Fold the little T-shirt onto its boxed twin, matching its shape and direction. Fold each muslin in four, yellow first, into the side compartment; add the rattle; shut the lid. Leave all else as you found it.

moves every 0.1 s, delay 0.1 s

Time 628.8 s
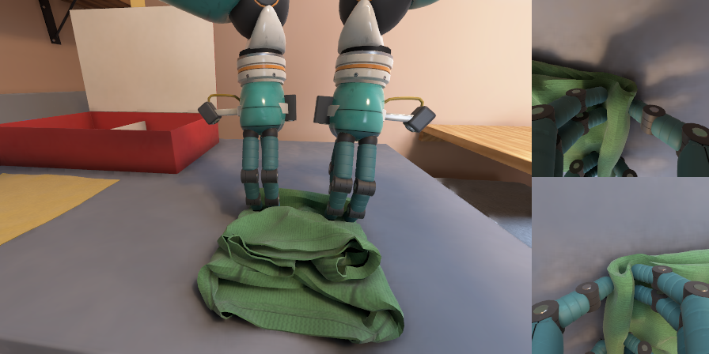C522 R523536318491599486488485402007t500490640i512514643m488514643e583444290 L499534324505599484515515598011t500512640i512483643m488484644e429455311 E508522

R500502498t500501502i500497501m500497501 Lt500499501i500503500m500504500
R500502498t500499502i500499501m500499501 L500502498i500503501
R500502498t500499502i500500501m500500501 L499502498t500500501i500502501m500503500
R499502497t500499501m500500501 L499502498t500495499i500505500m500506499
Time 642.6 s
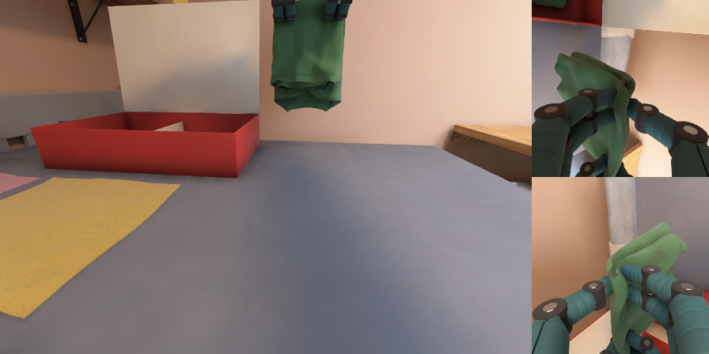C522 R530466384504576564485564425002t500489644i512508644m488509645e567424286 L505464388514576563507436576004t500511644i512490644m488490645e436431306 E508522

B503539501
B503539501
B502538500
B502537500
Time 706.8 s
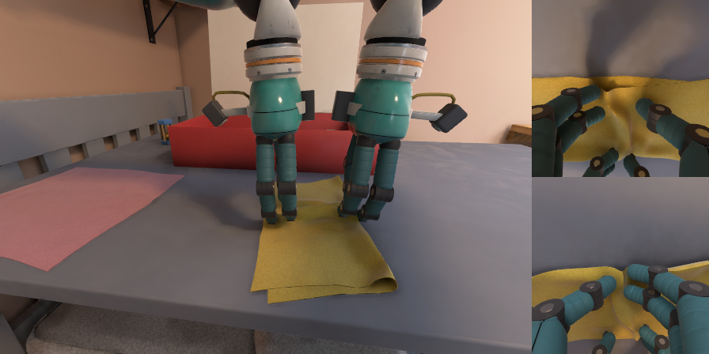C522 R528535315493600502485501401017t500482645i512517646m488516646e595452283 L504534317507600500515499599032t500524646i512472648m488477647e427462310 E508522

Li500505498
Rt500497500i500502500
hold
R500498502 L500499502
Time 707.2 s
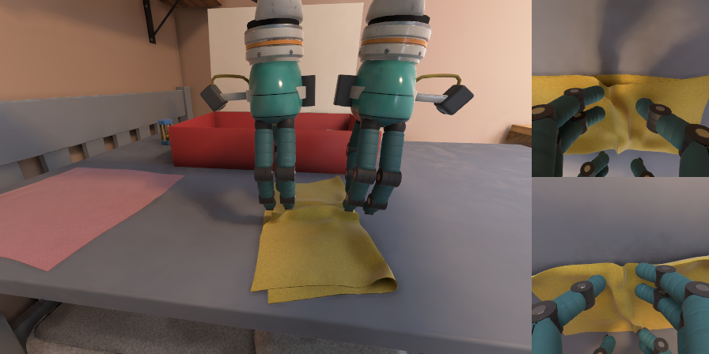C522 R528534316493600501486500401029t500476646i512523647m488522646e595451283 L504532318506600500515499599030t500524646i512477647m488477647e427461310 E508522

R500496507 L500496507
R499494512500500501500 L500493512499500499500
R499493516499500501500 L500493516
R500493519499500501500 L501494519499500499500
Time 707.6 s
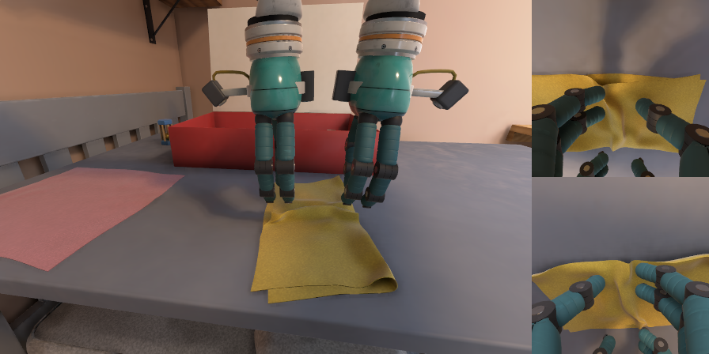C522 R528531320493600501486500401030t500476646i512523647m488523646e594451284 L503530322507600499515500599030t500524646i512477646m488477647e427461310 E508522

R500495521499500501500 L502495520499500499500
R500497522499500502500 L503497521498500499500
R500500522498500502500 L503500522498500499500
R500502522 L503502521
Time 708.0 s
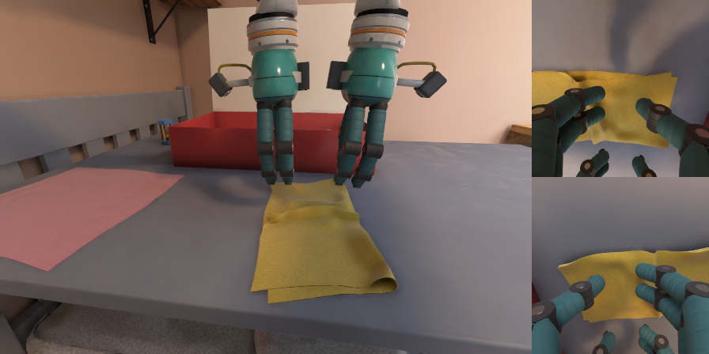C522 R528530328491600499486498401030t500476646i512523647m488523646e591453286 L505528330508600496515502599030t500524646i512477646m488477647e430462310 E508522

R499503521499500501500 L503504520499500499500
R500504519499500501500 L503505518499500499500
R500505515499500501500 L503505515499500500500
R500504511 L503504510499500500500
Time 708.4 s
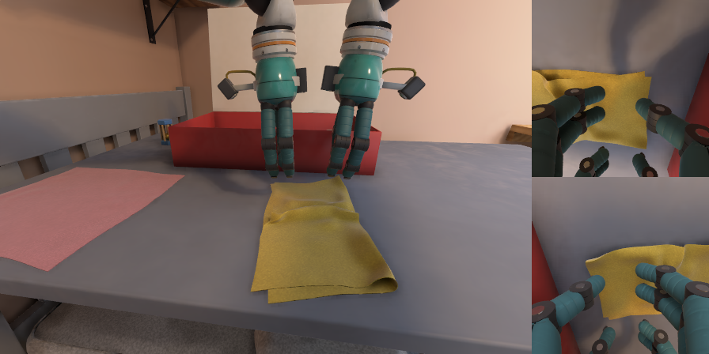C522 R528531337489599497486495401030t500476646i512523647m488523646e586457288 L506530338509599494515504599030t500524646i512477646m488477647e434464311 E508522

R501502505 L501502505
R500501501500500500500 L500501501
R500500500
hold
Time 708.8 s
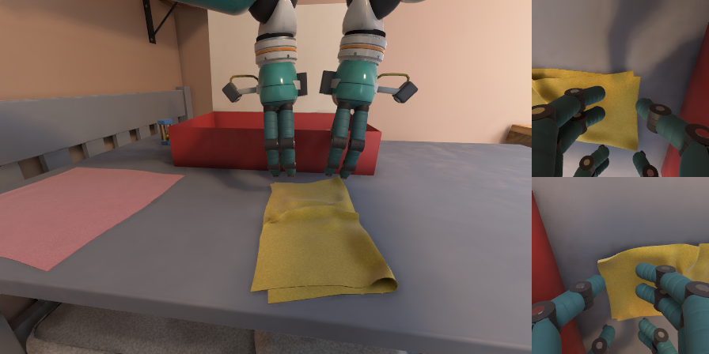C522 R528532339489599496486495401030t500476646i512523647m488523646e585458289 L506531340509599493515505599030t500524646i512477646m488477647e435465311 E508522

R500501501 L500501500
R500503501 L500503500
R500505501 L500505500
R500507502501500500500 L500507499
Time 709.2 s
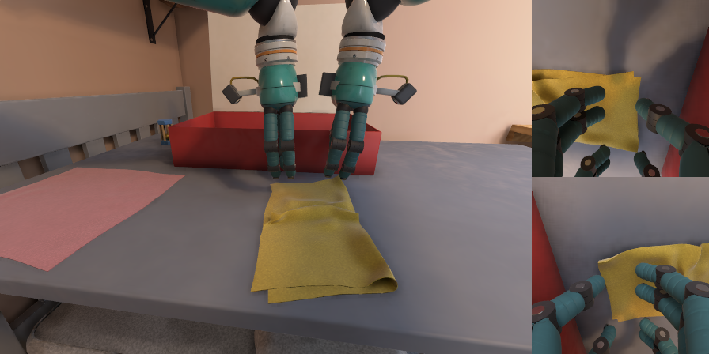C522 R528533339489599496486495401030t500476646i512523647m488523646e585458289 L506532340509599493515505599030t500524646i512477646m488477647e435465311 E508522

R500509502 L500508499
R501509502 L500508499
R501508502 L500508499
R500506502501500500500 L500507499
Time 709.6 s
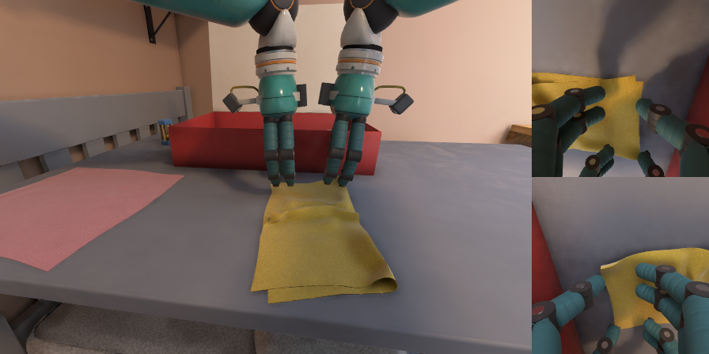C522 R528537340489599497486496401030t500476646i512523647m488523646e584460289 L506535340509599493515505599030t500524646i512477646m488477647e435467311 E508522

R500504501 L500505499
R500502500
hold
hold
R500501500
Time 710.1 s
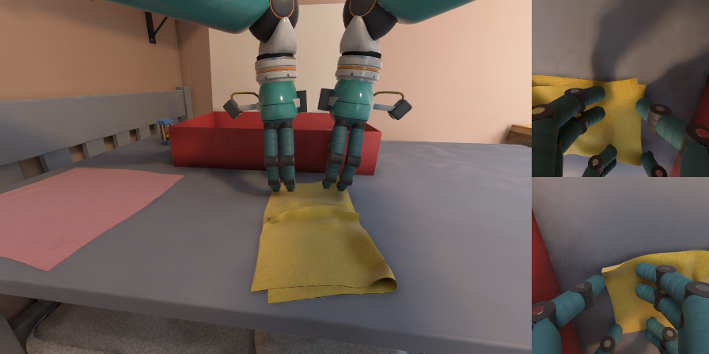C522 R528538340489599498486496401030t500476646i512523647m488523646e584461289 L507537339509599493515505599030t500524646i512477646m488477647e435468311 E508522

R500502500 L500502500
R500503500 L500504500
R500504500 L500504500
R499504500 L500504500
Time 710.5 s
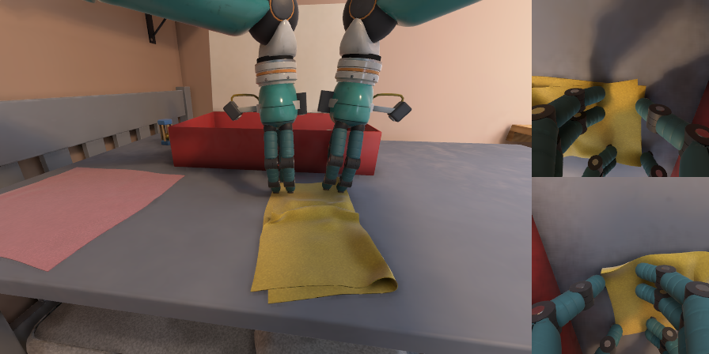C522 R528539340489599498486496401030t500476646i512523647m488523646e584461290 L507537339509599494515505599029t500524645i512477646m488477647e435468311 E508522

R499504500
R500504500
R500504500 L500504499
hold
Lt500501500
R500504499t500501500i500499500m500499500 Lt500499500i500501500m500502500
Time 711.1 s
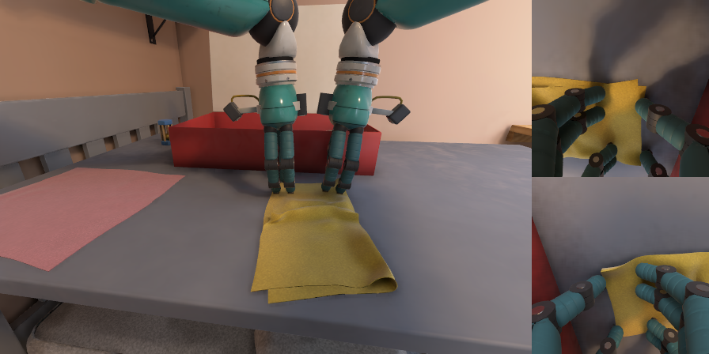C522 R528539341489599499486497401029t500477645i512523646m488523646e584462290 L507538340509599494515504599029t500524645i512477646m488477647e435468311 E508522

Rt500506499i500495499m500495499 L500504499t500495499i500504499m500505499
R500504498t500512496i500490497m500490497 L500504498t500489497i500508498m500509497
Rt500520492i500485495m500485495 Lt500481493i500514496m500514495
R500503497t500519492i500485495m500485495 L499503498t500479491i500516494m500516494
Rt500512496i500490498m500490497 L499502498t500486494i500512496m500511496
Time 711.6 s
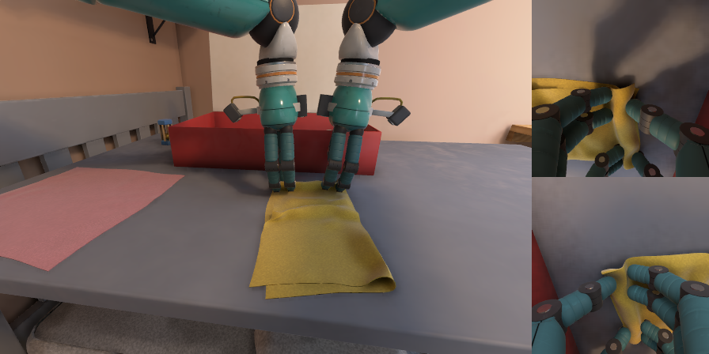C522 R528540340489599498486497401000t500494639i512510642m488510643e584462290 L507538339509599494515505599004t500509640i512489643m488487643e435469311 E508522

R500501499t500504500m500495499 Lt500492498i500507499m500510498
R500502499t500500502i500499501m500498501 L500502499t500497500i500502501m500507498
R500503498 L500503498t500497500
R500504498t500498502i500500501m500500501 Lt500499501i500502501m500502500
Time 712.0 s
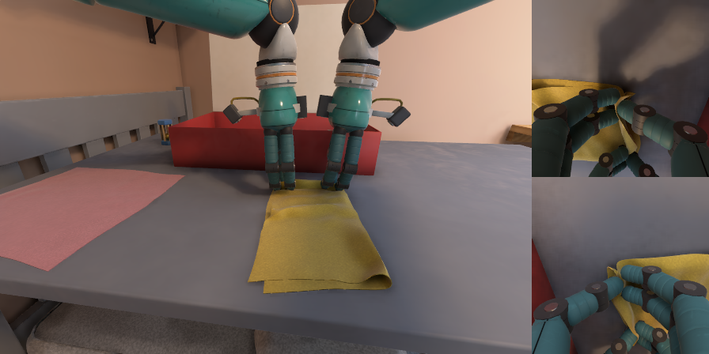C522 R528540339489599498486497401000t500494641i512508643m488508644e585462290 L507538338509599494515505599000t500506640i512492643m488492643e435469311 E508522

R500504498 L499504498
R500504498i500501502m500500501 L499504498
R500504498t500502500i500499501m500497500 Lt500495498i500504499m500506498
R500504497t500504499i500498500m500495499 L499504498t500495499m500505499
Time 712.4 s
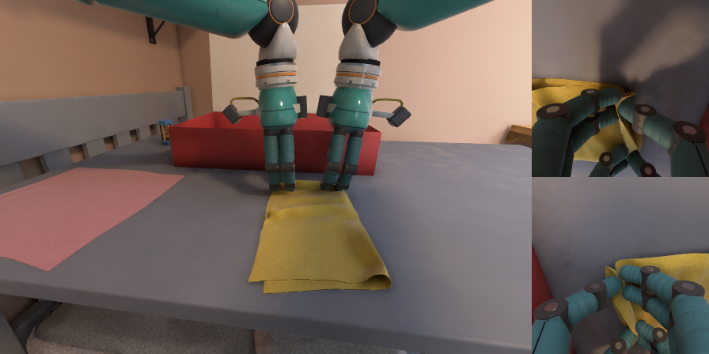C522 R528540339489599498486497401000t500493642i512507643m488508644e585462290 L507538338510599494515505599000t500507641i512493643m488492644e434469311 E508522

Rt500510496i500494498m500491497 Lt500490496i500507498m500509497
R500504497t500511496i500493498 L499504498t500488495i500509497m500510496
Rt500514493i500490496m500489495 L499504497t500486494i500511496m500512495
Rt500515493i500489496m500488495 Lt500486493
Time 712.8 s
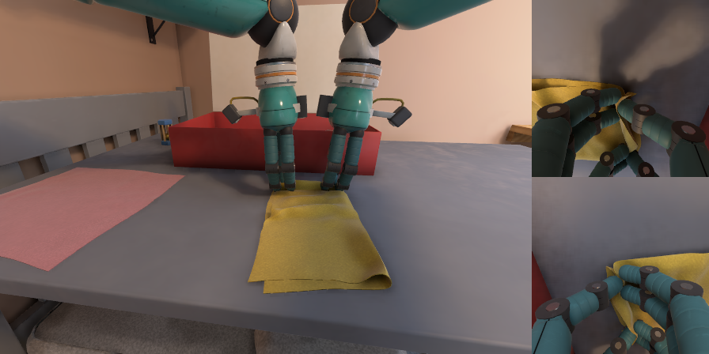C522 R528540338489599499486497401000t500494642i512507644m488507644e585462289 L506538337510599494515505599000t500506642i512493644m488493644e434469311 E508522

R500504497t500515492i500488495m500487494 L499504498t500486493i500512495
L499504498m500512494
L499504498
L499504498
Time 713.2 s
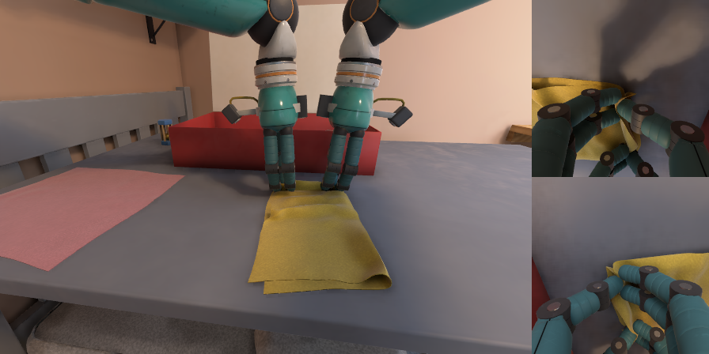C522 R527540338489599498486497401000t500494642i512506644m488507644e586461289 L506538337510599494515505599000t500506642i512493644m488494644e434468311 E508522

R501504498
hold
hold
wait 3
R501502499 L499501499500501500500
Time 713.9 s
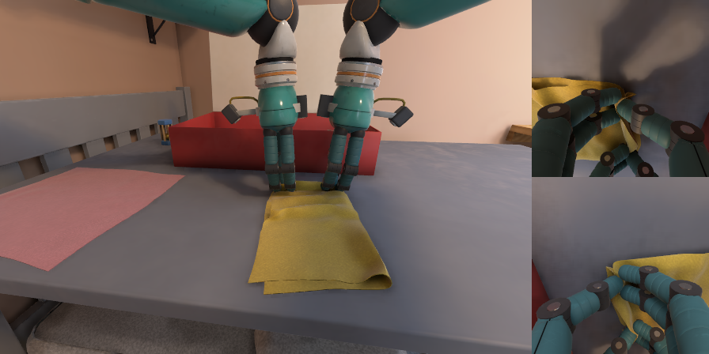C522 R527540338489599498486497401000t500494642i512506644m488507644e586461289 L506538337510599494515505599000t500506642i512493644m488494644e434468311 E508522

R501499498500501499500 L499498499
R501495497 L499495499t500486493
R502492497t500515492 L499492498501500500500
R501490497501500500500t500513493i500490496m500489495 L499489498t500491496i500508497m500508497
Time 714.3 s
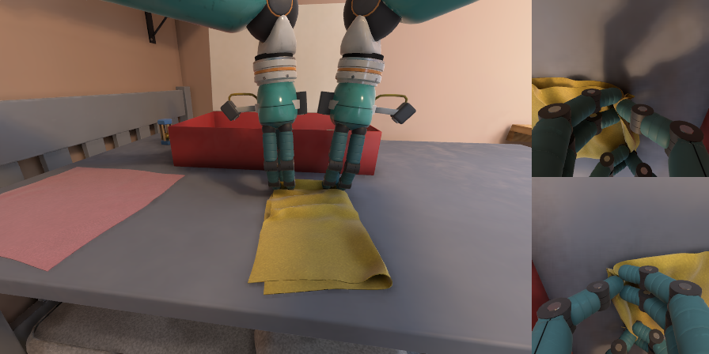C522 R528538336490599499485497401000t500494642i512506644m488506644e587460288 L506536336510599494516504599000t500505642i512493644m488494644e433467311 E508522

R500489497t500510495i500492497m500492497 L499488498501500500500t500497499i500504499m500504499
R500489496501500499500t500512494i500490496m500490496 L499489498502500500500t500495498i500505498m500505498
R500489496t500515492i500488495m500488495 L499489497t500492497i500508497m500508497
R500490495t500516491i500487494m500487494 L499490497501500500500t500490495i500509496m500510496
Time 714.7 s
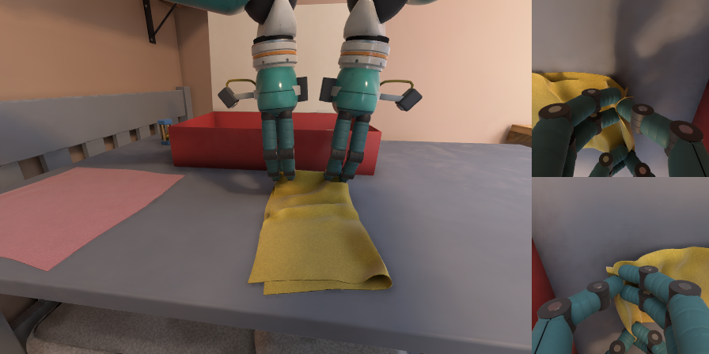C522 R528532335490600500485499401000t500494643i512506644m488506645e588456288 L506530335510599497516502599000t500505642i512493645m488493645e431464310 E508522

R500491496 L500491496501500500500t500495498i500505498m500506498
R500493496501500500500 L500492497t500494497i500506497m500507497
R500494497 L499493498t500491496i500508497m500508496
R500497498t500514492i500489495m500488494 Lt500496499i500505499m500505498
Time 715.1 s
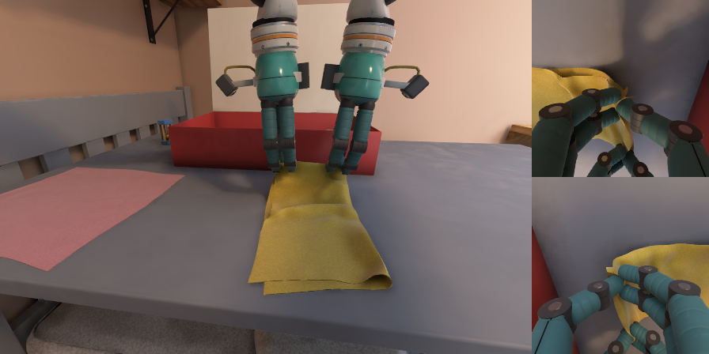C522 R527529333490600501485500401000t500494643i512506644m488506645e589454287 L506527334510599498516501599000t500505643i512493645m488493645e430462310 E508522

R500499499t500516491i500487494m500487494 L500499499
Lt500493497i500507497m500507497
Rt500514493i500489495m500489495 Lt500494497i500506497m500507497
R500500500t500509496i500493497m500493497 L500500499501500499500t500494498i500506498m500506498
R500497498t500505498i500496499m500496498 L499497498
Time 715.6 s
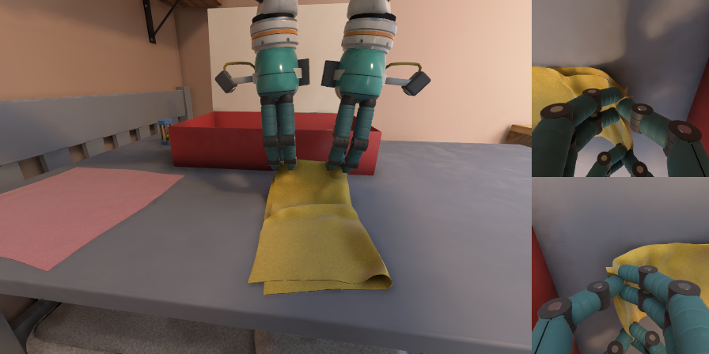C522 R527529333490600501485500401000t500494643i512506645m488506645e589454287 L506527333510599498516501599000t500505643i512493645m488493646e430462310 E508522

R499493496501500500500 L499494496501499500500
R499491494502501500500 L499491493502499500500m500507497
R499491492503501500500 L499491491503499500500i500507497
R499491491 L498490491503499499500
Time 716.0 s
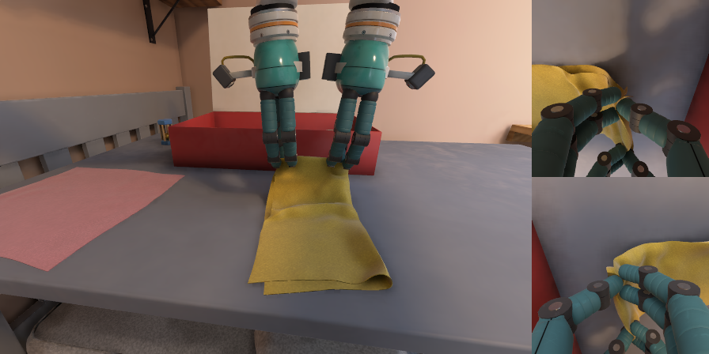C522 R527526331490599503484502401000t500494643i512507645m488506645e591451285 L505524331511599501515498599000t500505644i512493646m488493646e428459310 E508522

R499491491502500500500 L498490490502500499500
R499491490503500500500 L498491488502500499500
R499492488503500500500 L498492486503499500500
R499493486503500499500 L498493485503499500500
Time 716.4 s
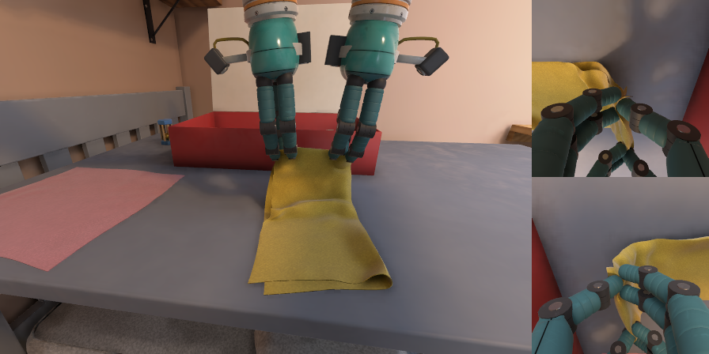C522 R526522327490599508484506401000t500494643i512506645m488506645e594448283 L505520326512599505514494599000t500505644i512493646m488493646e425456309 E508522

R498493485503500499500 L498493484502500500500
R498494484503501500500 L497494482502500499500
R499495482502501500500t500507497i500494498m500494498 L497495481503500499500
R499497482502500499500 L497497481503500500500
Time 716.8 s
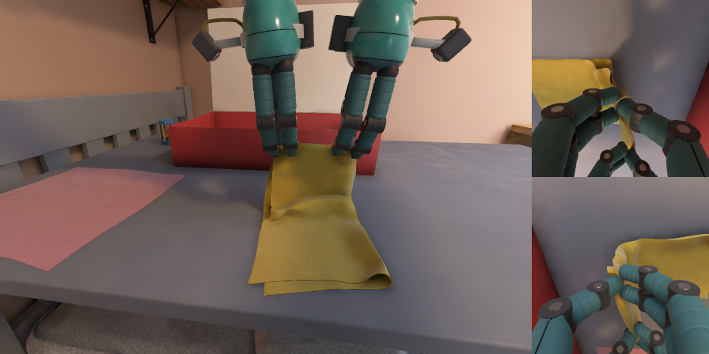C522 R525519319491599512484511402000t500494643i512506645m488506645e596445281 L503517318513599510513488598000t500505644i512493646m488493646e422454308 E508522

R498499482503500499500t500509496i500493497m500492497e502493497 L497499480502500500500t500492497i500508497m500508497
R498503482t500512494i500491496m500490496e502494497 L497503480502499500500t500490495i500510496m500510496
R499506482502501500500t500514493i500489495m500488495e502496497 L497506481502499500500t500488494i500511495m500512495
R499509482502501499500t500516492i500487494m500487494 L498509481502500500500t500485492i500514493m500514493
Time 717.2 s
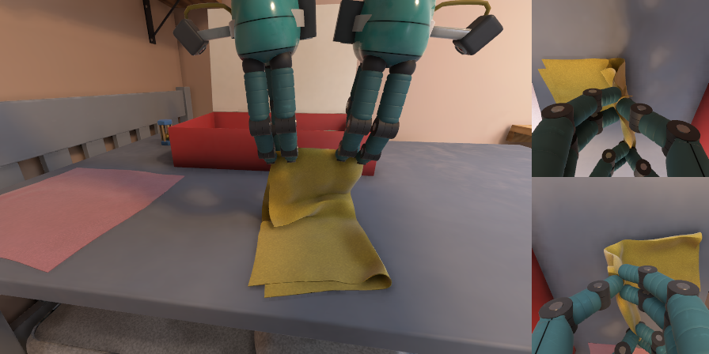C522 R524520312491598516484514402000t500494643i512506645m488506645e597443279 L503518311513598514512485598000t500505644i512493646m488494646e421453307 E508522

R499510483502500499500t500518490i500485493m500485493 L498510481502500500500t500483491i500515493m500515493e501502501
R499509485502500499500 L497510482t500481489i500517491m500517491e502499500
R499510485502500500500m500484492 L497510483501500500500
R499510486502500500500 L498510485502500500500
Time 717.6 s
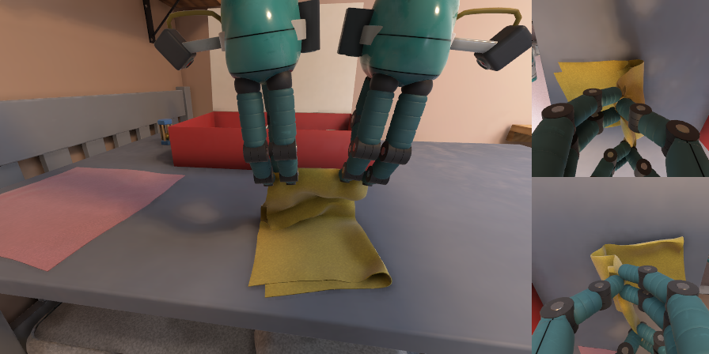C522 R523523305492598519484518403000t500495644i512506645m488506646e597443280 L502522304513598517512482598000t500505644i512493646m488494646e422453308 E508522

R500511487 L498512486i500517492
R500510489501501499500 L498511487501500500500
R499510490 L497510488501500500500
R499510491502500500500 L497510490501500500500
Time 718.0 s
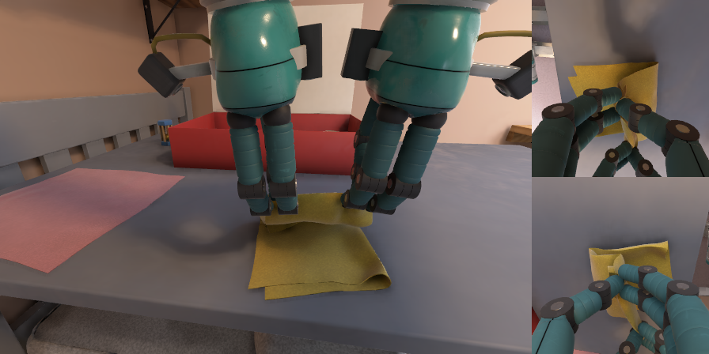C522 R523528300492597521483520403000t500495644i512506645m488506646e596445281 L501527298514597519512479597000t500505644i512493646m488494646e423457308 E508522

R500510492 L498510491501500500500
R501509494501501499500 L499509491501500500500
R501507495 L499508493
R500504497 L498505496
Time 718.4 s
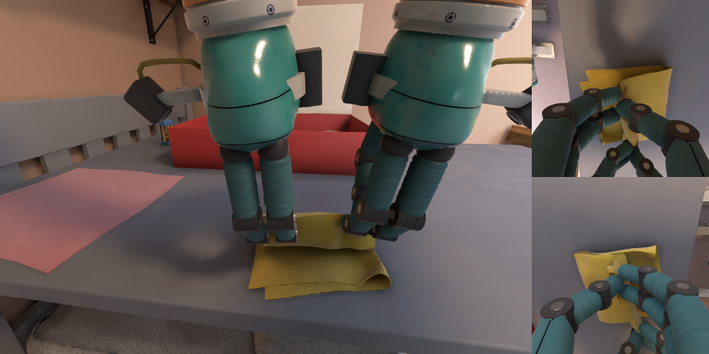C522 R522532296493597523483522404000t500495644i512506645m488506646e596447282 L501531294514597521511477597000t500505644i512493646m488494646e425459309 E508522

R501502499500500500500
hold
hold
hold
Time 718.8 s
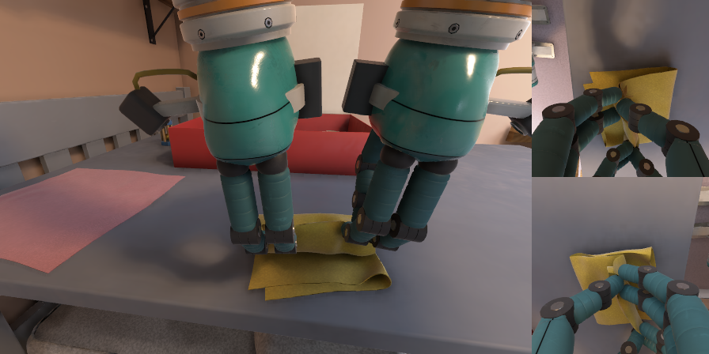C522 R522532296492597523483522404000t500495644i512506645m488506646e596448282 L501531294514597521511477597000t500505644i512493646m488494646e425459309 E508522

R501503501 L499503499
R501505501 L499504499
R501506500500500499500 L499506498
R501507500 L499506498
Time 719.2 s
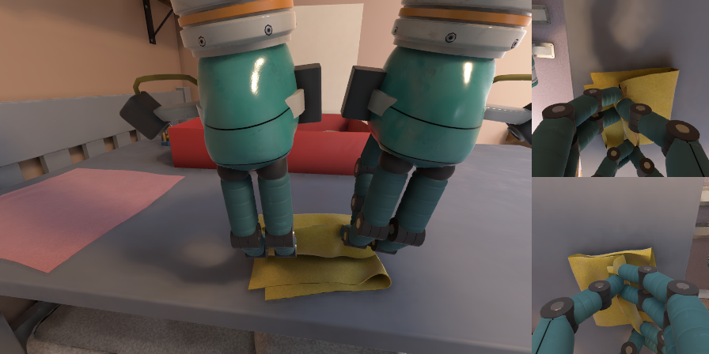C522 R522534296493597524484522404000t500495644i512506645m488506646e595449282 L501533293514597521511477597000t500505644i512493646m488494646e425460309 E508522

R502507500 L498506498
R502506500 L498505499500500501500t500482490
Rt500513493i500489495m500489495 L499504498499500501500t500487493i500512494m500512494
R501502499t500501499i500499499m500499499 L499502498t500499499i500502498m500502498
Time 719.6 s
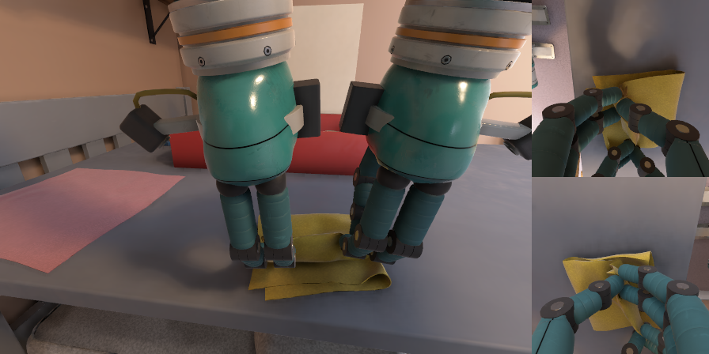C522 R522535295493597524484522404000t500495644i512506645m488506646e595450283 L501534293514597521512478597000t500505644i512493646m488494646e426462309 E508522

R501501499499500499500t500493502i500505501m500505501 L498501498499501501500t500508501i500495500m500494500
R501500499t500491502i500507501m500506501 L498500498498501501500t500508502
R500500499498500500500t500489502i500509501m500508501 L499500498t500511502i500492501m500491501
R500500498t500494501i500505501m500505501 L501500498499500500500t500507501m500494501
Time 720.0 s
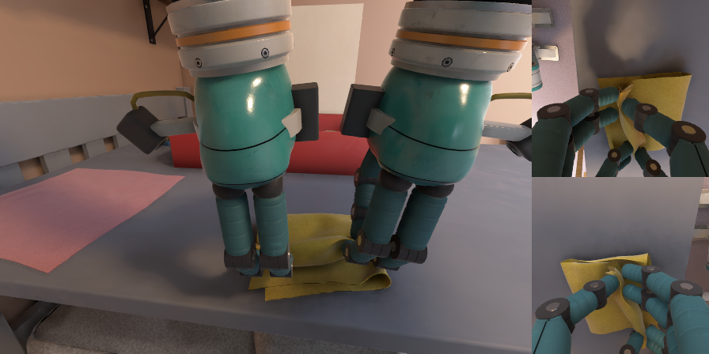C522 R522536295493597522484521404008t500486645i512512646m488512647e595450283 L500534292513597519512480597007t500513645i512489646m488488646e425462309 E508522

R500500498499500500500t500496500i500505500m500505500 L500500498499500500500t500505500i500495500m500495500
R500500498499500500500t500497500m500504500 L500500498499500500500t500503500i500496500m500496500
R499500498499500500500t500496500i500504500m500504500 L500500498499500500500t500503500i500496500m500496500
R499500498499500500500i500503500m500503500 L500500498498500500500t500504500i500496500m500496500
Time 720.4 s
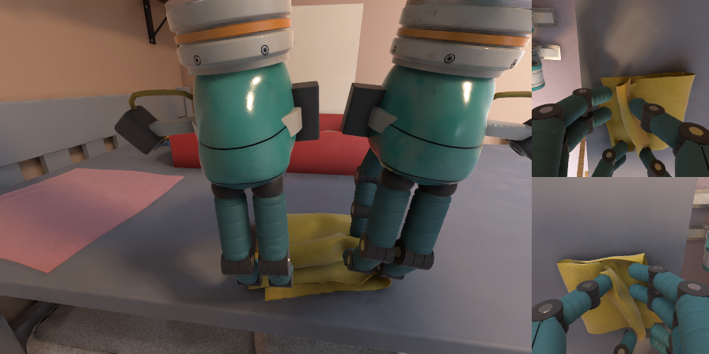C522 R522536294493598520484519403018t500482646i512517646m488517647e595450283 L500534291513598518513481597018t500518645i512483646m488483647e425462309 E508522

R500500498499500500500t500496500i500504500m500504500 L500500498t500504500i500496500m500496500
R500500498499500500500 L500500499499500500500
Re500497500 L500500499
Le501496500
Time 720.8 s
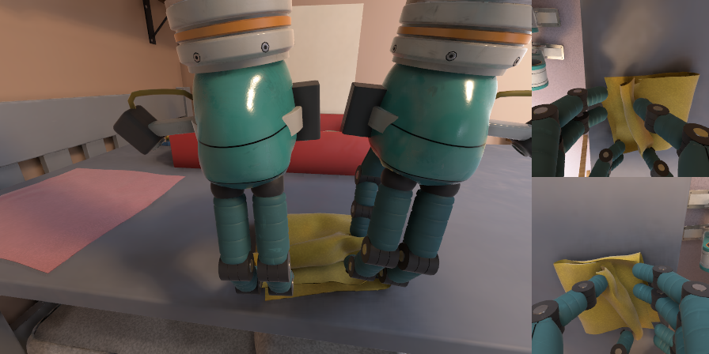C522 R522536293493598519484518403026t500478646i512520646m488521647e595450283 L500534290513598516513483598026t500522645i512479646m488479647e425462309 E508522

hold
hold
hold
hold
R500500500499500500500
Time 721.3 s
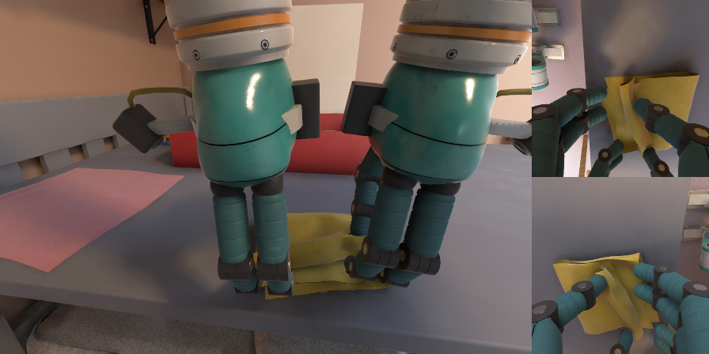C522 R522535293493598519484518403026t500478646i512521646m488521647e595449283 L500534290513598516513483598026t500522645i512479646m488479647e425461309 E508522

R499500499 L500500498499500500500
R499500497498500501500 L499500497498500501500
R499500496497499501500 L499500496497500501500
R499500495497499501500 L500500496497501500500
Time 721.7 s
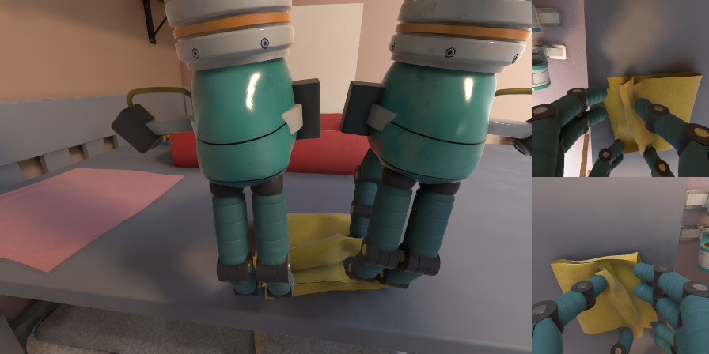C522 R522535292492598517484515403026t500478646i512521646m488521647e595450283 L500534289512598514513485598026t500522645i512479646m488479647e425461309 E508522

R499500494497500501500 L499501495497501500500
R499500493496500500500 L499501493497500501500
R499500493496500500500 L499500493496500501500
R498500493496499501500 L499500493496501501500
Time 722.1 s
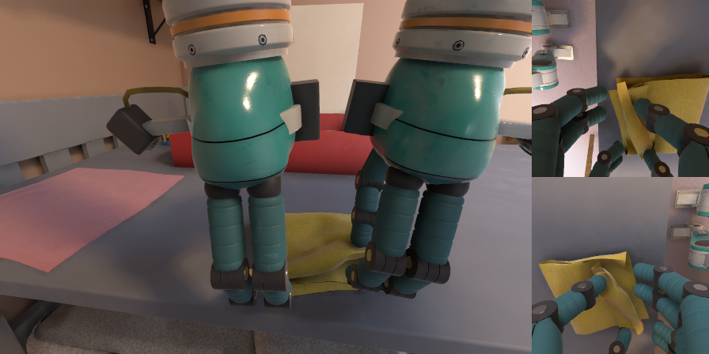C522 R521535289492599512484510402026t500478646i512521646m488521647e595450283 L499534287511599509513489599026t500522645i512479646m488479647e425462309 E508522

R498499491496499501500 L499500492496501500500
R498499490496500501500 L499499490495500500500
R499499490495500501500 L499499490495500501500
R499499490495499501500 L499499491496500501500
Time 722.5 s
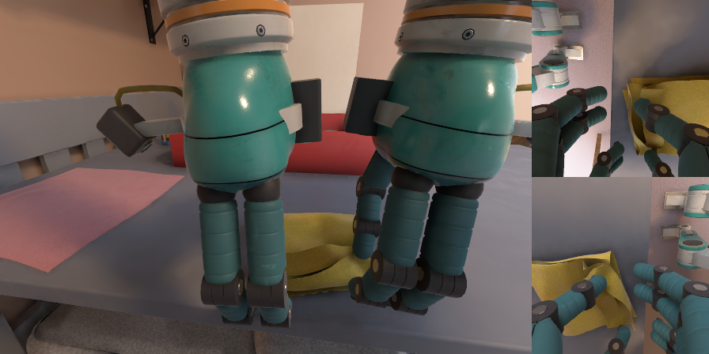C522 R520535285490599506485504401026t500478646i512521646m488521647e596450282 L499534283511599502514496599026t500522645i512479646m488479647e425462309 E508522

R499498492496499500500 L499498493497500500500
R499496493497500500500 L499496494497500500500
R499494495497500500500e500494499 L499494496497501501500
R500492497e501492498 L500492497498501501500
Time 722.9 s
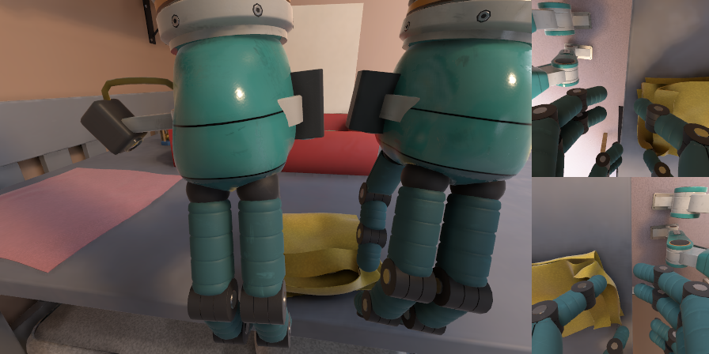C522 R520533281489599499485498401026t500478646i512521646m488521647e596449282 L498532280510599497515502599026t500522645i512479646m488479647e425462309 E508522

R500491499498499501500e501493497 L500491498498500500500
R499491499e502494497 L500491499
R499496499499500500500e502497499 L500495500499500500500
R500499500
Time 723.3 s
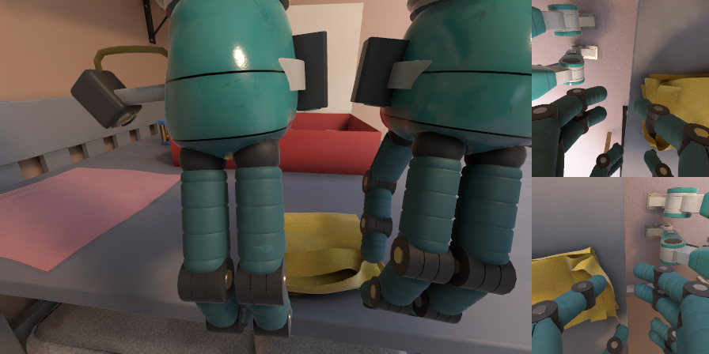C522 R520530281489599498486496401026t500478646i512521646m488521647e596447281 L498529279510599495515503599026t500522645i512479646m488479647e424459309 E508522

hold
R500500500
R500499500t500498500i500503500m500502500 Lt500502500i500498500m500498500
R500496503 L500496503
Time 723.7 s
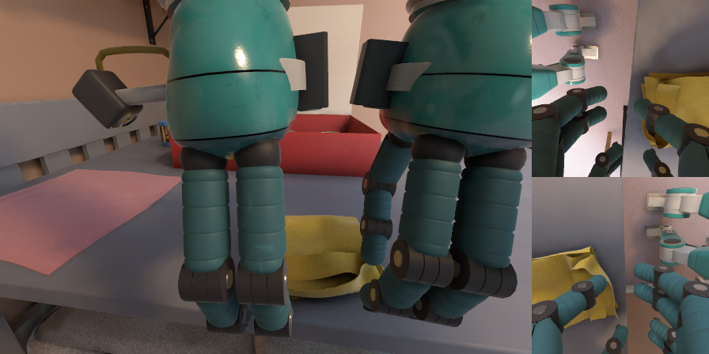C522 R520531281489599497486496401027t500477646i512521646m488521647e596448281 L498530279510599495515504599027t500522645i512479646m488478647e424460309 E508522

R501493506 L500493507t500502500i500498500
R502491509 L501491510
R502491511499500500500 L501491511499500500500
R502493512 L502492513
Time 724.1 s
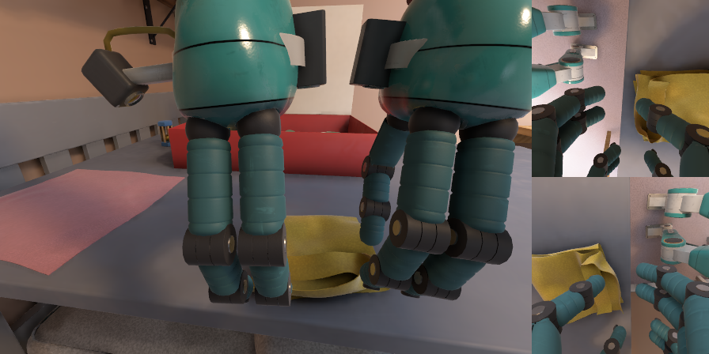C522 R521527285489599497486495401030t500476646i512524647m488523647e597446280 L499526283510599494515504599030t500524646i512477647m488477647e423458308 E508522

R501495514499500500500 L501495515499500500500
R502498516499500500500 L501498518499500500500
R502500518499500500500 L502500519
R502501519499500500500 L502500521499500501500
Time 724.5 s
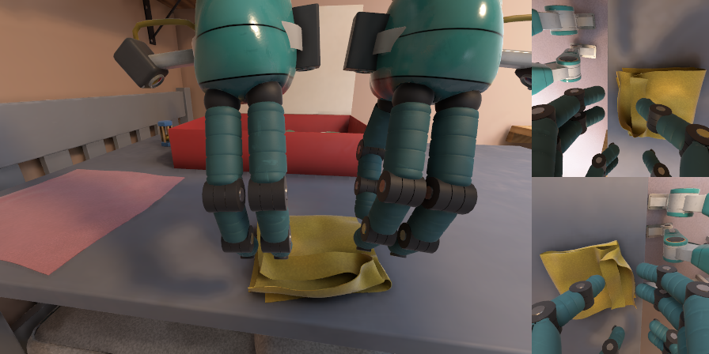C522 R521526292489599495486494401030t500476646i512524647m488523647e598447280 L499525291509599493515506599030t500524646i512477647m488477647e421458308 E508522

R502500520499500500500 L502501522
R502501521499500500500 L502501522499501500500
R502501521499500501500 L502501521499501500500
R502502519499500501500 L502502521499500500500
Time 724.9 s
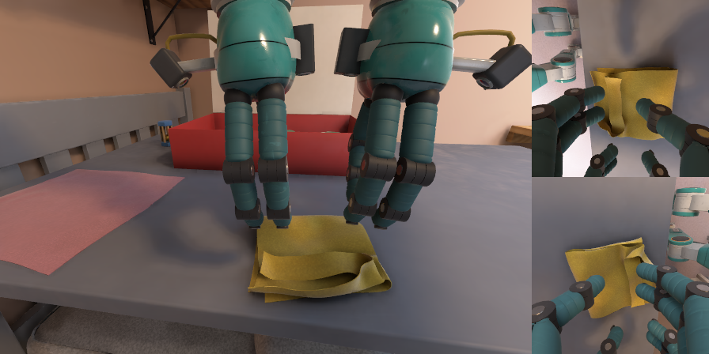C522 R522527301488599493486492401030t500476646i512524647m488523647e597449281 L500525300509599490516508598030t500524646i512477647m488477647e421460308 E508522

R502503518499500500500 L502503519499500500500
R502505516 L502505517499500500500
R502507514499500500500 L502508515
R502509513 L502510514
